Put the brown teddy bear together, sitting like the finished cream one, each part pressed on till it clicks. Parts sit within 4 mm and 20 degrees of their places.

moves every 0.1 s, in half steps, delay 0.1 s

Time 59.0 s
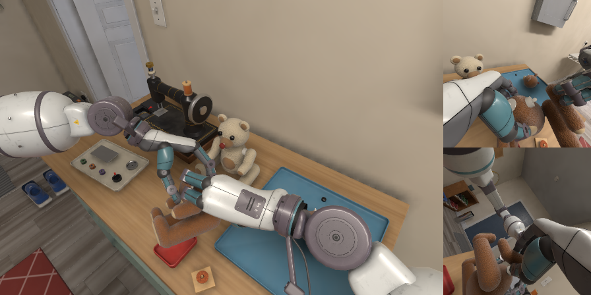C543 R484606330452560564424435504026t521536652i530581654m506584653e590613206 L476624348528573438415489448068t528486653i532396655m504399654e325583345

hold
hold
hold
R508500503502500505500
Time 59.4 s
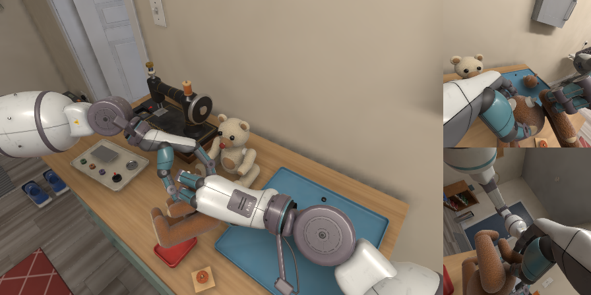C543 R483607331451559564424435503026t521536652i530581654m506584653e590614206 L476624347528573438415489448068t528486653i532396655m504399654e325583345

R512502508501500508500
R510506509501500506500
R501506508
R496508506
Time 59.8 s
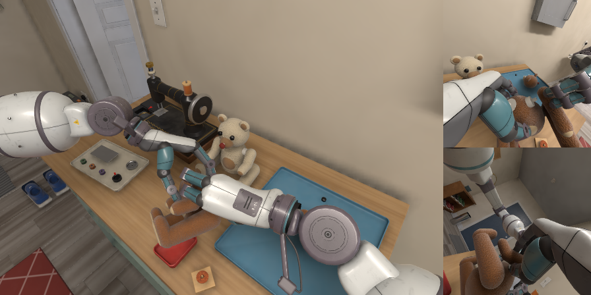C543 R484607333449557565427432503026t521536652i530581654m506584653e589619207 L476624347528573438415489448068t528486653i532396655m504399654e325583345

R494508507
R494508507
R495510509
R494514511
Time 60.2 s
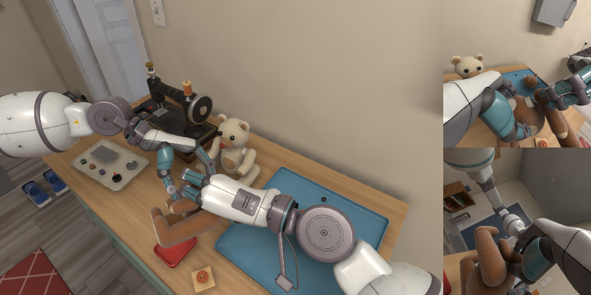C543 R483609334449557565427432503026t521536652i530581654m506584653e588620208 L476624347528573438415489448068t528486653i532396655m504399654e325583345

R492516512
R493514514t508541482m500486495
R491518515
R490520517e494508516
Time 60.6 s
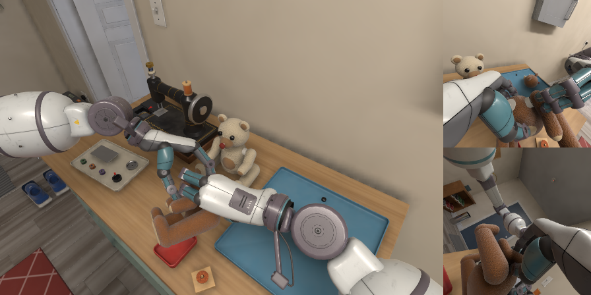C543 R482611336449557565427432503026t521537652i530582654m506584654e588622210 L476625348528573438415488448068t526486653i531396655m503399654e325583345

R491524519e493508518 Lt502449486m503517496
R491524519t505540482
R492522517 L503488492499502498500
R501508506
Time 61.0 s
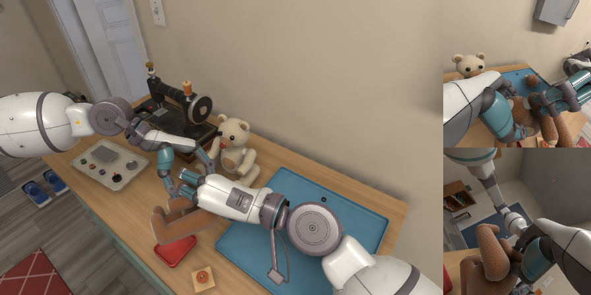C543 R481613338449557565427432502026t522539651i530584654m506586654e587622212 L475625348528573438416488448069t518485653i531396654m502396654e325584345

R508494494 Lt509450487
R510488489
R510486487
R509488490
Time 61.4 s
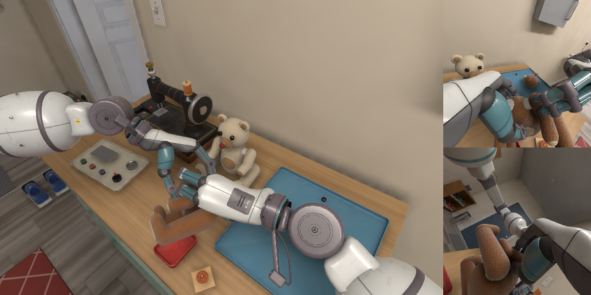C543 R482611336449557565427432502026t522539651i530585654m506587654e588622210 L476624347528573437415488448069t520485653i532396655m504397654e325583345

R508490492
Lt501449486m502517497
hold
hold
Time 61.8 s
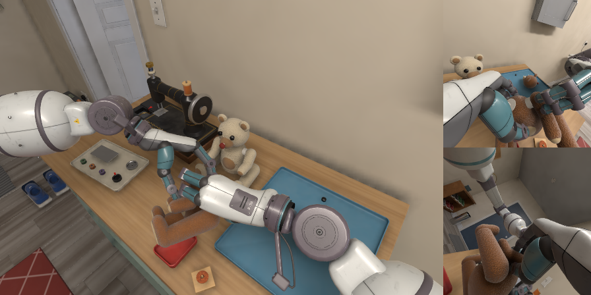C543 R483610335449557565427432503026t522538651i530583654m506585654e588621209 L476623347528573437415488448069t523486653i532396655m504398654e325583345

Rt502521493i500485496m500492498
Rt501500500i500499500m500499500 Lt498449486
Rt500499500i500501500m500501500
hold
Rt499499500i500501500m500501500
Ri500501500m500502500
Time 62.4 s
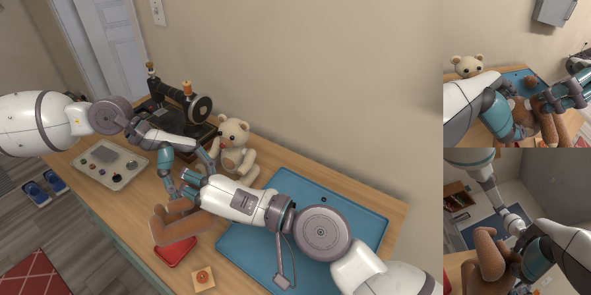C543 R483610335449557565427432503028t522537651i530585655m506586654e588621209 L476624347528573437415488448069t517485653i532396655m504396654e325583345

R510494493t500495500i500505500m500505500 Lm502520496
R526484480t500488501i500510500m500509500e508490473
R553482472495500502500t500485501i500511500m500511500e507504457
R588488472486500504500t500485501i500511500m500512500e506516449 Lt508450486
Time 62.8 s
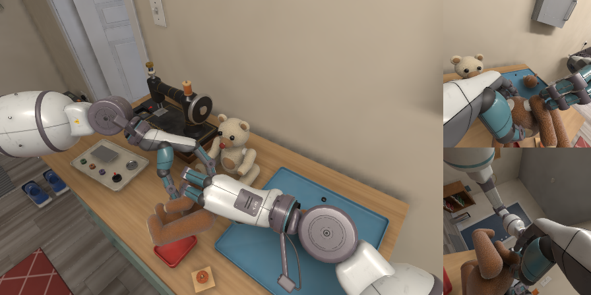C543 R485608333449557565427432503038t522532652i530590655m506591654e589620206 L476624348528573437415488449069t515485653i533397655m505396654e325583345

R609504485473502508500t500486501i500510500m500512500e505518456
R613516498462502512500t500487501i500511500m500511500e503510472
R605528510454502516500t500488501i500511500m500511500e502498490
R601532517450504515500t500488500i500511500m500511500e498502505 L498498501t509450486
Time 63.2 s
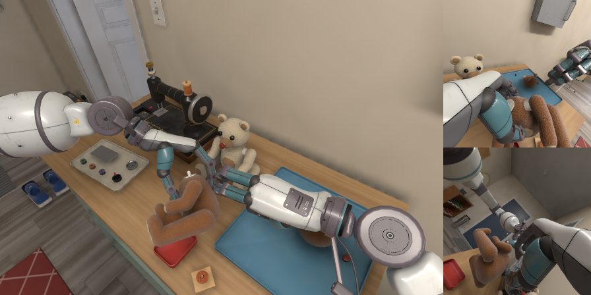C543 R506609329446564555431429516070t522514653i530604655m506606654e590623197 L476624347528573437415489449069t516485653i533397655m505396654e325583345

R598536520449504514500t500489500i500511500m500512500 L495488502504494505500
R596540523451504513500t500488500i500511500m500512500 L489474505512486512500
R592540525452504515500t500488500i500511500m500511500e497492532 L480464513519480518500
R588544527452504515500t500489499i500510499m500510500e492502541 L467464523522476521500
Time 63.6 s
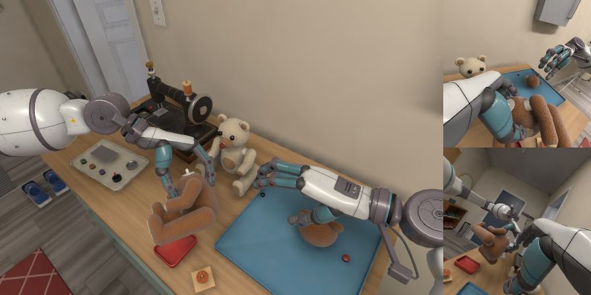C543 R529618332438573528441433545103t521498653i530620655m506622654e589623201 L474621349528578444419487442069t517485653i533396655m505396654e323581344

R586546528451504513500t500492499i500507499 L457470532526474524500
R585548528451504513500 L450474540528472525500
R583548529451504513500i500501500e484502562 L443482545529470527500
R579550531451504513500m500499500e479504566 L440492546529468526500
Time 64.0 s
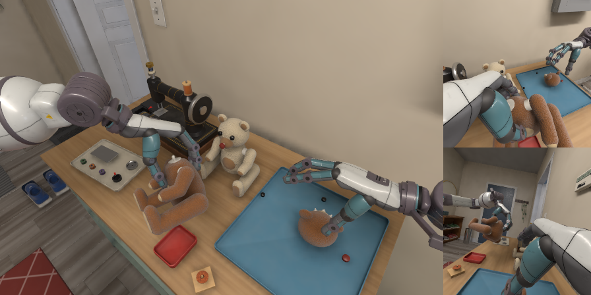C543 R547627336430571504450447568119t521488652i530629654m506630654e587623212 L464615357523591465435488425069t517485653i533396655m505396654e320580341

R575550531453504512500 L437506550529468526500t508449486
R572550529455504511500e471498578 L436520552528468529500
R565550528455502513500e463502584 L436542552528470529500e498510501
R557552525457502512500e461496589 L439566551527472527500
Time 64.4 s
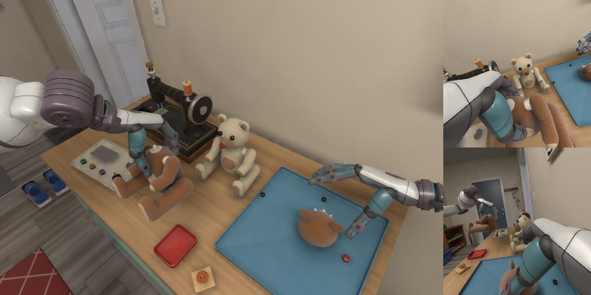C543 R561636340423563485456465583119t521488652i530629654m506629654e583623223 L452617367512598486454493411069t518486653i533396655m505396654e318580340

R546544521465502509500 L449592542520478522500
R531532515477502503500 L463606530512488512500
R517520508 L475600518
R506512504 L487574506
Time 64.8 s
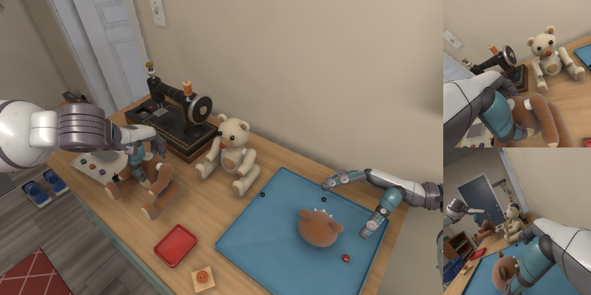C543 R571645344418550472459483590119t521488652i530629654m506629654e575622239 L441635377500600502469502405069t519486653i533396655m505397654e317585339

L496544500
L499524498
L500512500
L500506500
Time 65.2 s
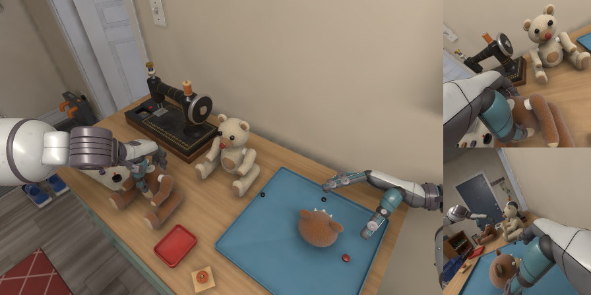C543 R572646344419551472459484590119t521488652i530629654m506629654e574622241 L439646378499600502469502405069t519486653i533396655m505397654e316588338

L500504500
hold
hold
hold
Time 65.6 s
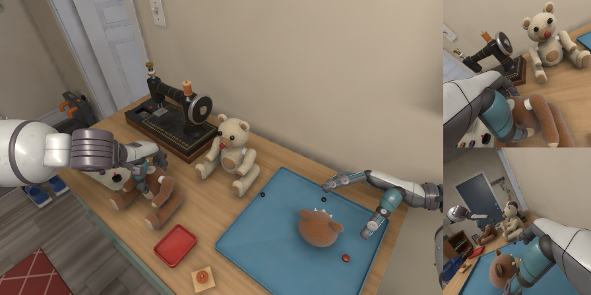C543 R572646344419551472459484590119t521488652i530629654m506629654e574622241 L439647378499600502470502405069t519486653i533396655m505397654e316588338

R486510493498498501500 Lt503473496i498518498m500509498
R470522487 Lt500501500i500501500m500501500
R459532481 Li500499500m500499500
R454532479499500503500
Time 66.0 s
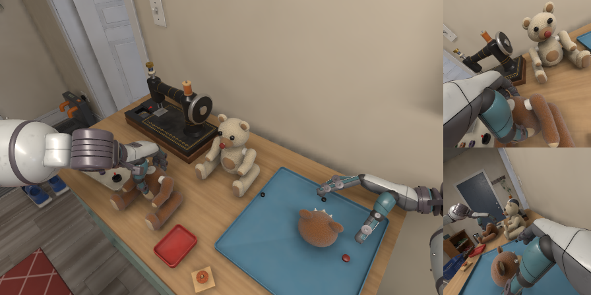C543 R567650342419551470458485590119t521488652i530629654m506629654e576626236 L439647378499600502469502405073t519489653i533395655m505396654e316588338

R449534479e516530452 Lt500499500i500499500m500498500
R453532482t500505501i500498500m500498500 L500500500i500499500
R465522485t500506501i500495501m500495500 Lt500503499i500495500m500495500
R477514493i500495501m500495500 Lt501507499i498491500m501492500
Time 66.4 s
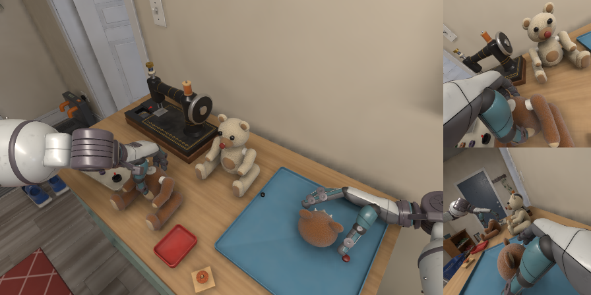C543 R557656338419550470458485589114t522492653i530626654m506627654e579632227 L439647378499600502469502405075t519489653i533393655m505394654e316588338

R492504497i500496500m500495500 Lt502510500i497489500m501490500
R497502499t500507501i500495501m500498500 Lt502509501i498490500m501489500
R500500500t500501500i500500499 Li499494500
Rt500504500i500498500m500498500 Li499499500m500497500
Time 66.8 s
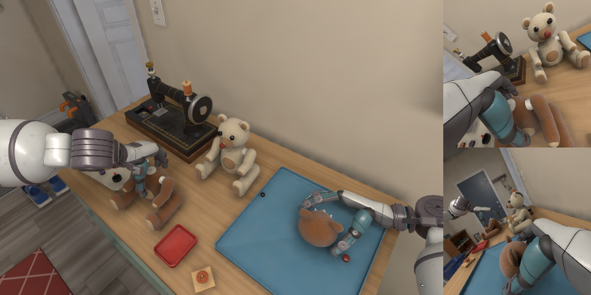C543 R556657338418550470458485590104t522497654i530621655m506623654e579633226 L439647378499600502469502405099t521500653i531380655m506381654e316588339

Rt500518502i500488502m500492501 Lm500501500
Rt500501500i500498500m500497500 Lt500499500i499503500m500502500
Rt500501499i500498499m500495500 Li500503500m500503500
Rt500492498i500506498m500496499 Li500503500m500503500
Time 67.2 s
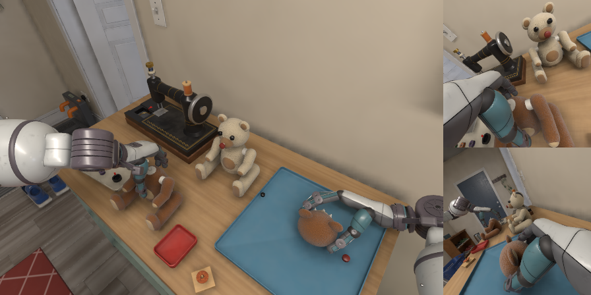C543 R556657338418550470458485590093t522503655i530616656m506618655e579633226 L439647378499600502469502405097t521500653i530382655m506382654e316588339

Rt500495499m500495500
Ri500504500m500495500
Rt500506501i500494501m500498500
Rt501528501i499480502m500492500
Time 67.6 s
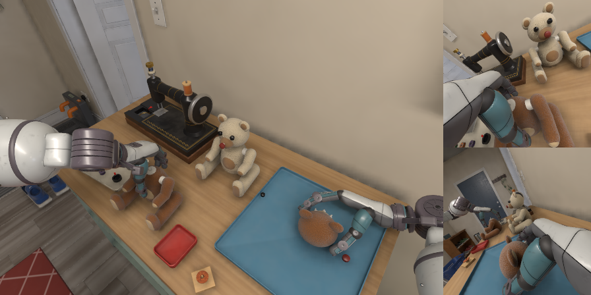C543 R556657338418550470458485590098t521498653i530620655m506613654e579633226 L439647378499600502469502405094t521499653i530384655m506384654e316588339

Rt502547497i499468501m500487499
Rt503551492i499468498m500483498
Rt503549492
Rt503549491i500467497m501481497
hold
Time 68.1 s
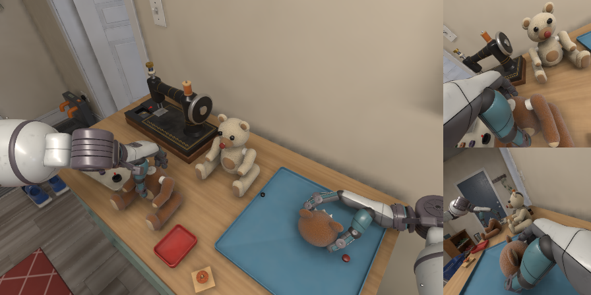C543 R556657338418550470458485590085t522507654i530613655m505612654e579633226 L439647378499600502469502405094t521499653i530384655m506384654e316588339

Rm501481498
hold
hold
R500488500 L500484500t500504500i500496500m500496500
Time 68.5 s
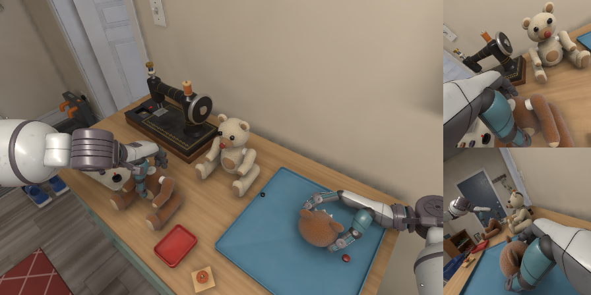C543 R556657338418550470458485590085t521506654i531612655m506611654e579633226 L439647378499600502469502405094t521499653i530384655m506384654e316588339

R498472501 L501462497t500508500i500493500m500493500
R493444503 L508426494t500509500i500491500m500491500
R485424506500502500500e513468494 L517398490e518468512
R475422509501512502500e519474474 L530388483500496500500e533452520
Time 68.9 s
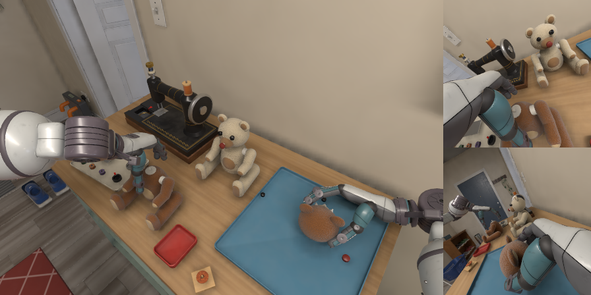C543 R555649338418550470458485590085t521506654i531612655m506611654e580631225 L441636377499600502470502405111t521508653i530376655m506377654e316586339

R465436511502522505500e520494452 L539398474497488497500e546440526
R460456513504530509500e519510439 L546420471492476492500
R456472515506532508500 L548444470489462485500
R455486513506532508500 L545466474487456481500
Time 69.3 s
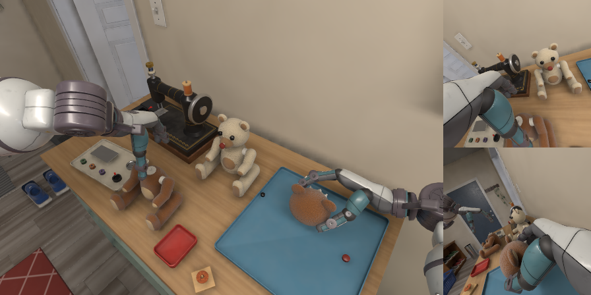C543 R547636342413547485474482595085t521506654i531612655m506611654e583628218 L449617371504600499482500402114t521509653i530375655m506375654e325575343

R455494513504532509500 L542476475487456481500
R457500512504530509500 L539484474488456483500
R457502510504530509500e506516454 L541488473488454483500
R456504509504530509500e507512456 L539494474487454481500e551470517
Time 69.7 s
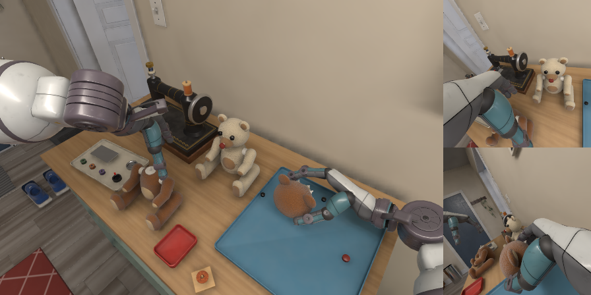C543 R538635346410542505496478598085t521506654i531612655m506611654e585633207 L459612365519598494515491402114t521509653i530375655m506375654e335564348

R456506509505528507500t505550492i498469498 L537498475487456481500e548478516
R454508509505526507500 L535502476486456482500
R454506509503526507500 L535502476486456482500
R455508507503526507500 L535504476488456483500
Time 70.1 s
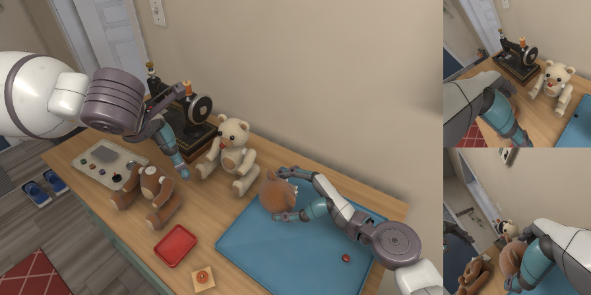C543 R527636349411537526518476595085t522506654i529612655m505611654e587634198 L468611359536593494547476415114t521509653i530375655m506375654e348557351

R455504507503526507500 L533508477488454483500
R455504507502524505500 L532510477487454481500e540490511
R452502506504522505500 L530510478487456481500e535494511
R451500504504522505500 L528512479487458481500e533496510
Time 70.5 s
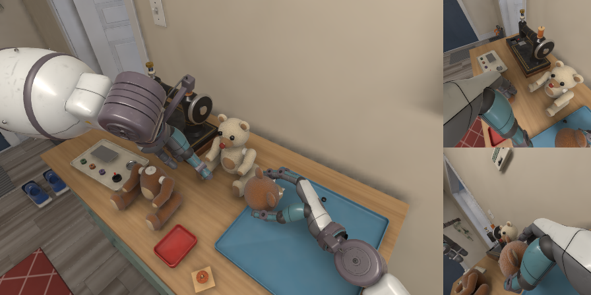C543 R517637351415532543536475590085t522506654i529612655m505611654e589626197 L476613354549587501568462438114t521509653i530375655m506375654e356554354

R453498503502522505500e517380534 L528510479488458483500
R456494500502520504500e508388542 L524512481488456483500
R454494500502518504500e500410546 L524510481487456481500
R454484499501512502500e495426544 L521512482486456482500
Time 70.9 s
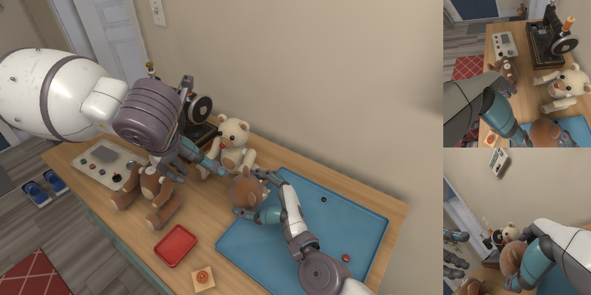C543 R509636352421528555549475584085t522506654i529612655m505611654e591608202 L481615351558581510577450462114t521509653i530375655m506375654e362552355

R451476498500506500500e496440535 L518510486486458482500
R461472495e495456524 L511506491489466485500
R472478495e495470518 L504502494493478490500
R486486498t503550492e500482504 L501500497498490495500
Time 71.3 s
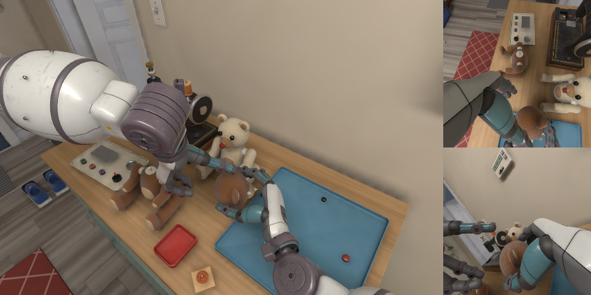C543 R500630351423527558553475581085t522506654i529612655m505611654e590595210 L485616349563575521578438490114t521509653i530375655m506375654e365553356

R495494498e499492503
Re501502497 L500500500
hold
hold
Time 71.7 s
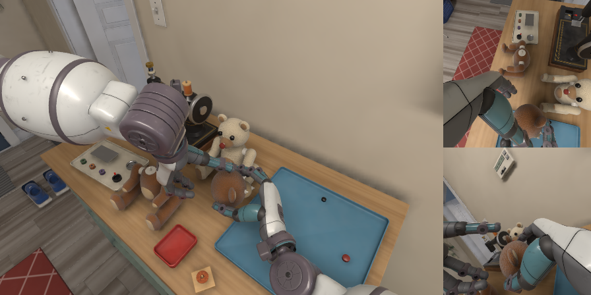C543 R499630351423527558552475581085t522506654i529612655m505611654e590594211 L485616349563574522577437491114t521509653i530375655m506375654e365553356

L513516505498502501500
L526534510498504501500
L537548514
L541552515501502502500t500499500i500501500m500502500
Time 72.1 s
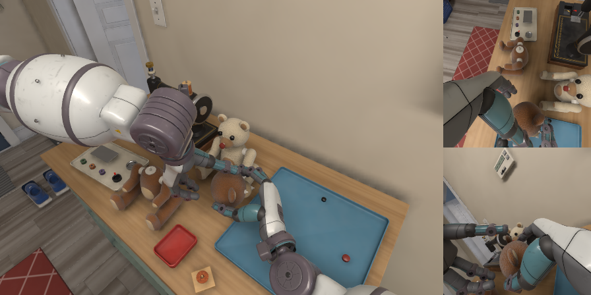C543 R499630351423527558552475581085t522506654i529612655m505611654e590594211 L490622350563575520577437490114t521509653i530375655m506375654e370554357

L533540510t500496500i500505500m500505500
Rt502550492 L519522505m500505500
L505508502t500496500i500504500m500504500
Lt500497500e500512504
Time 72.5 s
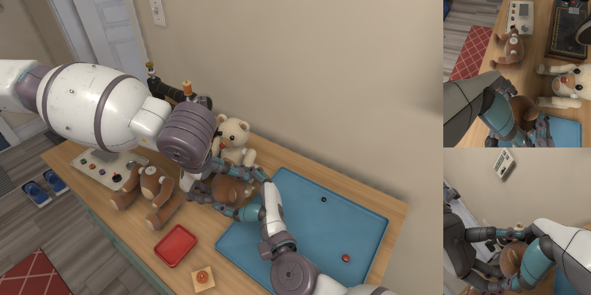C543 R499630351423527558552475581085t521506654i529612655m505611654e590594211 L495628352563575520578438490104t521505653i530380655m506380654e375554359

Lt500486502i500508501m500506500
Lt500499500i500502500m500503500
Lt500498499i500503499m500505500
Li500501499m500505500
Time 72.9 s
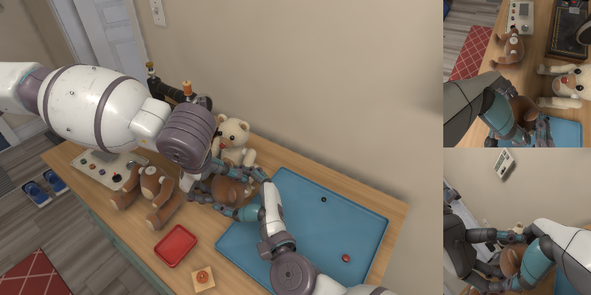C543 R499630351423527558552475581085t521506654i529612655m505611654e590594211 L494629352563575520578438490093t521498654i530384655m506384654e375556359

Lt500499499i500503499m500505500
Lt500496500i500506500m500505500
Lt500494500i500506500m500505500
Lt500494500i500507500m500505500
Lt500495500i500506500m500505500
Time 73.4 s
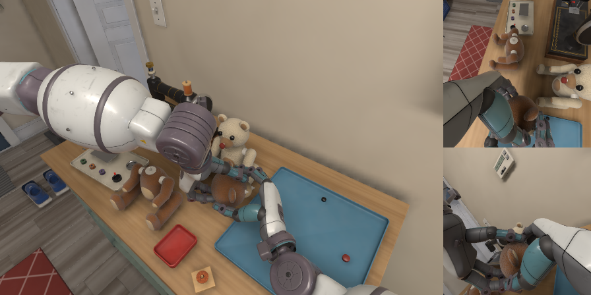C543 R499630351423527558552475581085t521506654i529612655m505611654e590594211 L494628352563575520578438490084t522495653i530391654m506392654e375556359

Lt500497500i500502500m500501500
Lt501478499i500513500m500506499
Lt502459495i500525498m500513498
Lt503447490i500534496m500518497
hold
Lt504446488i499536494m501519496
Li499535494m501519497
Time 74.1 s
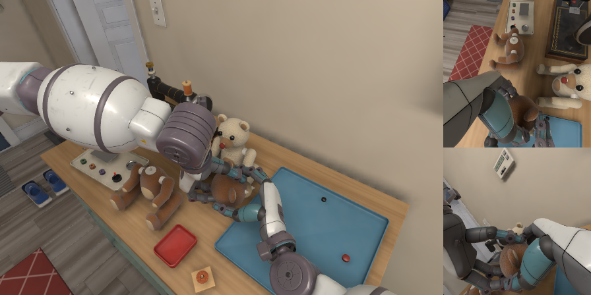C543 R499630351423527558553475581085t521506654i529612655m505611654e590594211 L494628352563575520578438490077t522492653i530394655m506394654e375556359

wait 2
Rt502538496i500476499m501486499
Rt500513500i500492500m500495500
Rt500499500i500501500m500501500
hold
Ri500501500m500501500
Rt500501500
Rt500498500i500503500m500503500
Rt500492500i500508500m500507500
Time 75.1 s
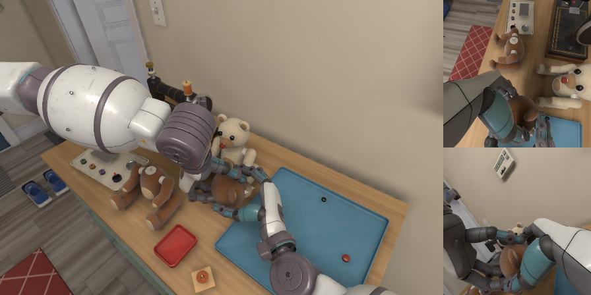C543 R499630351423527558553475581090t521503654i530614655m505613654e590594211 L494628352563575520578438490077t522492653i530394655m506394654e375556359

Rt500491500i500508500m501507500
Rt500495500i500504500m501504500
R502500499t500497500i500503500m501503500
R515496489t500496499i500505499m500505500
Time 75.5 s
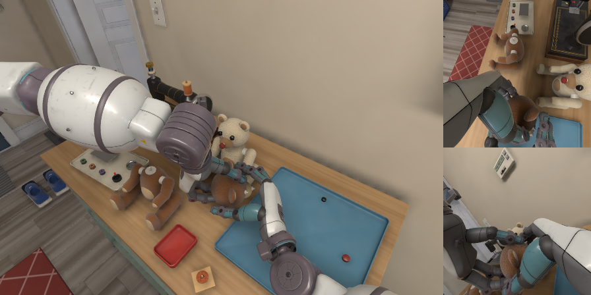C543 R499630351423527558552475581106t521495654i530622655m506620654e590594211 L494628352563575520578438490077t521492653i530394655m506394654e375556359

R530490478t500495499i500505499m500506500
R549482463i500502500
R560478454
R560478454
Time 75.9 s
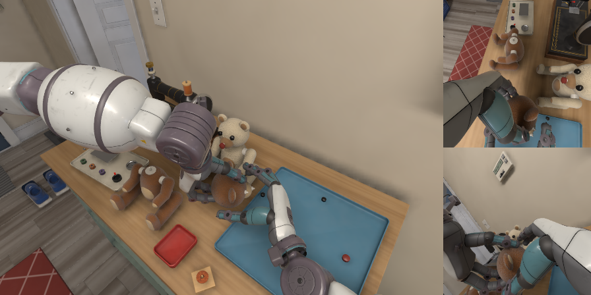C543 R505628347423527558553475581116t521490653i530627654m506625655e592594203 L494628352563575520578438490077t521492653i530394655m506394654e375556359

R548482461i500499500
R528490479
hold
R501500502
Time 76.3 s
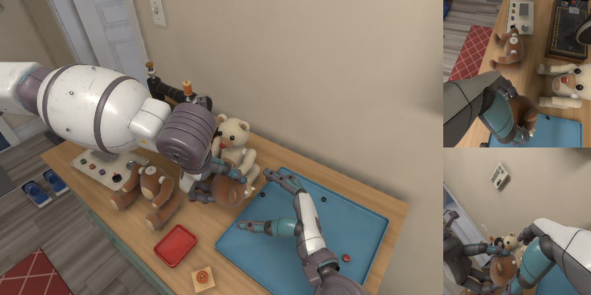C543 R515624339423527558552475581116t521490653i530626655m506626654e594595188 L494628352563575520578438490077t521492653i530394655m506394654e375556359

hold
hold
Ri499501500m500492500
Rt500498500i496502500m500466493
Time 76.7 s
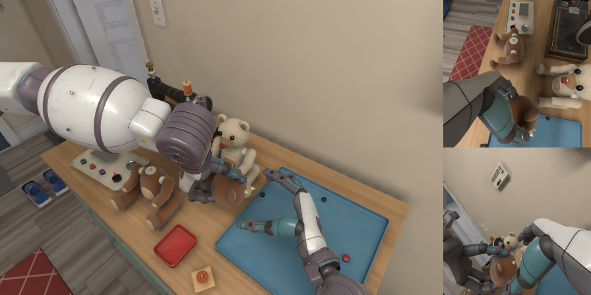C543 R515624339423527558552475581116t521490653i530626654m506626654e594595188 L494628352563575520578438490077t521492653i530394655m506394654e375556359

Rt501497500i494502499m501437467
Rt501497500i493502499m502441447
Rm502465452
Rt500499500m501489474
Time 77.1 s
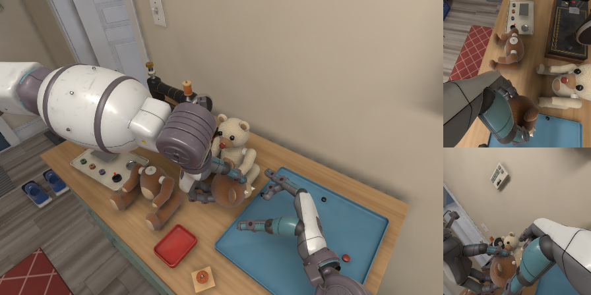C543 R515624339423527558552475581087t522487652i523628653m507560614e594595188 L494628352563575520578438490077t521492653i530394655m506394654e375556359

Rm501497491
Rm500499493
hold
hold
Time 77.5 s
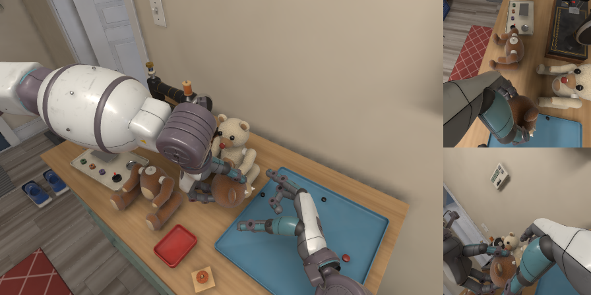C543 R515624339423527558552475581086t522486652i522630653m508555595e594595188 L494628352563575520578438490077t521492653i530394655m506394654e375556359

hold
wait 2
R500500500499500498500t500502501i500497501
R503496503497496493500t500506502i500490502 L500500500499500498500
R509494505495492485500t500509502i500486502 L499500498498500496500
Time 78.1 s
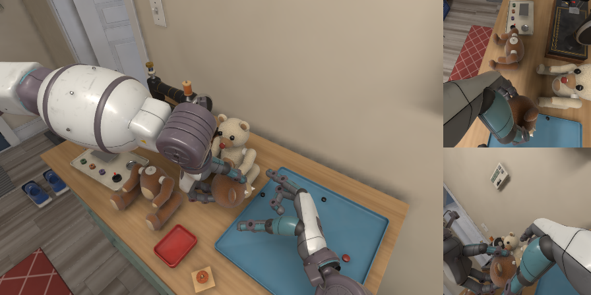C543 R515624339423528558552474582084t521487652i522628653m508555593e594593189 L494628352563575520578438490077t521492653i530394655m506394654e375556359

R517498510494488476500t500510501i500486501 L496500495497500497500
R527502517492486471500t500511500i500489500 L495502493496500495500
R536508521490484467500t500509500i500490500 L494502492498502495500
R539514524490484467500t500509500i500489496 L493502490498502495500
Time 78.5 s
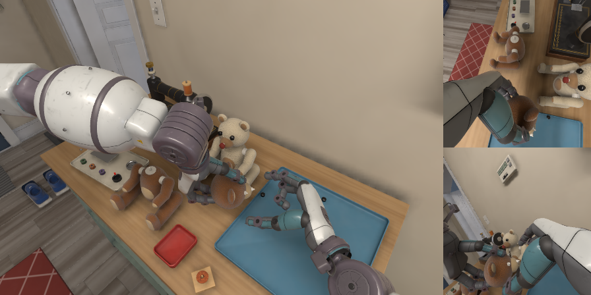C543 R520624341425544549539470587062t522500654i522611655m508555593e593585191 L494629351565574518576435491077t521492653i530394655m506394654e372557359

R544518525490484467500t500509500i501489490 L493502490496500495500
R549520527490484467500t500509498i502490485 L493502490496500495500
R550522528490486467500t500509494i502491484 L493504488498500495500
R548524529493486468500t501509488i502491490 L492504486498500495500
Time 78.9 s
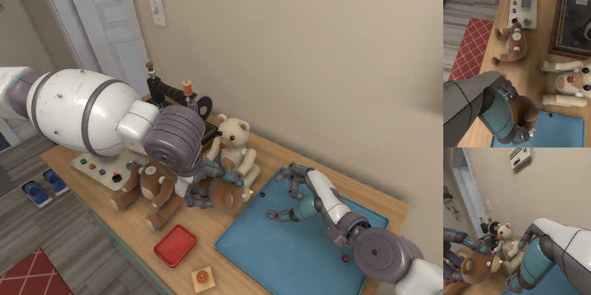C543 R528629345431562538523470592046t522509653i523597645m508555593e593582194 L493629349568572516573433492077t521492653i530394655m506394654e370558359

R550526530493484468500t502510484i502490495e493492538 L490504487496500495500
R550530530490484467500t502509485i501490499e491490543 L491502489496500495500
R550528530490486467500t501509491i501495500e489484544 L491502489498502495500
R550532530490486467500t500510496i500496500e488488547 L492504486498502495500
